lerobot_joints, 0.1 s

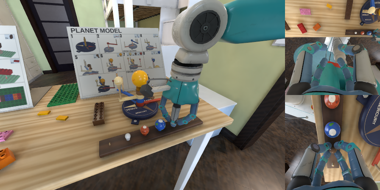R joints 74 37 -78 110 75 -83 114, 381 -91 34, 0 0 -100, 90 -44 0, 13, tips 0 -12 124, 14 0 123, 0 14 124, -13 0 123. L joints 110 73 -70 129 -57 92 56, 310 203 317, -1 0 -100, 90 -43 0, 37, tips 0 25 123, 25 0 123, 0 -26 123, -25 0 123. Torso joints 367. Base. Head 0 31. Camera 168 0 241, 86 0 -51, 0 -100 0
{"right_j1.pos": 73.9, "right_j2.pos": 36.7, "right_j3.pos": -78.4, "right_j4.pos": 110.0, "right_j5.pos": 74.8, "right_j6.pos": -83.3, "right_j7.pos": 114.4, "right_grip.pos": 10, "right_thumb_x.pos": 0.0, "right_thumb_y.pos": -12.3, "right_thumb_z.pos": 123.9, "right_index_x.pos": 13.8, "right_index_y.pos": 0.0, "right_index_z.pos": 123.2, "right_middle_x.pos": 0.0, "right_middle_y.pos": 14.1, "right_middle_z.pos": 124.1, "right_ring_x.pos": -13.1, "right_ring_y.pos": 0.0, "right_ring_z.pos": 123.2, "left_j1.pos": 109.6, "left_j2.pos": 73.0, "left_j3.pos": -69.6, "left_j4.pos": 128.8, "left_j5.pos": -57.0, "left_j6.pos": 92.3, "left_j7.pos": 56.1, "left_grip.pos": 30, "left_thumb_x.pos": 0.0, "left_thumb_y.pos": 25.2, "left_thumb_z.pos": 123.0, "left_index_x.pos": 25.4, "left_index_y.pos": 0.0, "left_index_z.pos": 123.2, "left_middle_x.pos": 0.0, "left_middle_y.pos": -25.5, "left_middle_z.pos": 123.1, "left_ring_x.pos": -25.1, "left_ring_y.pos": 0.0, "left_ring_z.pos": 123.3, "t1.pos": 367.4, "forward.pos": 0.0, "left.pos": 0.0, "turn_left.pos": 0.0, "pan.pos": -0.1, "tilt.pos": 30.8}

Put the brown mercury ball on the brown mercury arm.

{"right_j1.pos": 76.2, "right_j2.pos": 37.6, "right_j3.pos": -77.7, "right_j4.pos": 111.4, "right_j5.pos": 77.3, "right_j6.pos": -84.1, "right_j7.pos": 115.1, "right_grip.pos": 0, "right_thumb_x.pos": 0.0, "right_thumb_y.pos": -3.6, "right_thumb_z.pos": 119.9, "right_index_x.pos": 3.4, "right_index_y.pos": 0.0, "right_index_z.pos": 118.1, "right_middle_x.pos": 0.0, "right_middle_y.pos": 1.0, "right_middle_z.pos": 117.6, "right_ring_x.pos": -3.0, "right_ring_y.pos": 0.0, "right_ring_z.pos": 118.3, "left_j1.pos": 109.7, "left_j2.pos": 73.0, "left_j3.pos": -69.6, "left_j4.pos": 128.8, "left_j5.pos": -56.9, "left_j6.pos": 92.4, "left_j7.pos": 56.1, "left_grip.pos": 30, "left_thumb_x.pos": 0.0, "left_thumb_y.pos": 25.6, "left_thumb_z.pos": 123.5, "left_index_x.pos": 25.9, "left_index_y.pos": 0.0, "left_index_z.pos": 123.7, "left_middle_x.pos": 0.0, "left_middle_y.pos": -26.1, "left_middle_z.pos": 123.5, "left_ring_x.pos": -25.2, "left_ring_y.pos": 0.0, "left_ring_z.pos": 123.2, "t1.pos": 366.8, "forward.pos": 0.0, "left.pos": 0.0, "turn_left.pos": 0.0, "pan.pos": 0.0, "tilt.pos": 30.8}
